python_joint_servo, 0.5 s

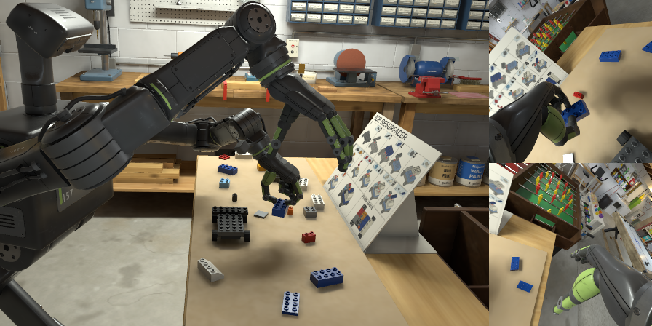R joints 113 18 -74 68 -107 96 -133, 584 -82 335, 0 0 -100, 100 0 0, 96, tips 15 -12 123, 21 106 124, 4 106 125, -13 107 122, -28 104 102. L joints 65 53 -52 115 53 -89 49, 507 238 95, 0 1 -100, -100 1 0, 9, tips 18 -30 107, 18 -63 108, 6 -45 63, -10 -43 56, -22 -42 51. Torso joints 321. Base. Camera 640 -781 563, -21 92 -33, 97 24 5
right.servo_j([1.974, 0.312, -1.287, 1.179, -1.864, 1.670, -2.323])
right.gripper.move(0.096)
right.move_thumb(0.015, -0.012, 0.123)
right.move_index(0.021, 0.106, 0.124)
right.move_middle(0.004, 0.106, 0.125)
right.move_ring(-0.013, 0.107, 0.122)
right.move_little(-0.028, 0.104, 0.102)
left.servo_j([1.129, 0.932, -0.900, 2.008, 0.933, -1.546, 0.853])
left.gripper.move(0.009)
left.move_thumb(0.018, -0.030, 0.107)
left.move_index(0.018, -0.063, 0.108)
left.move_middle(0.006, -0.045, 0.063)
left.move_ring(-0.010, -0.043, 0.056)
left.move_little(-0.022, -0.042, 0.051)
torso.move(0.321)
base.move(0.000, 0.000, 0.000)

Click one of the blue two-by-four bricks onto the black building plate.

right.servo_j([1.974, 0.312, -1.287, 1.177, -1.865, 1.669, -2.324])
left.servo_j([1.037, 1.126, -0.805, 2.090, 1.324, -1.299, 0.279])
left.gripper.move(0.000)
left.move_thumb(0.018, -0.037, 0.104)
left.move_index(0.019, -0.055, 0.104)
left.move_ring(-0.010, -0.042, 0.056)
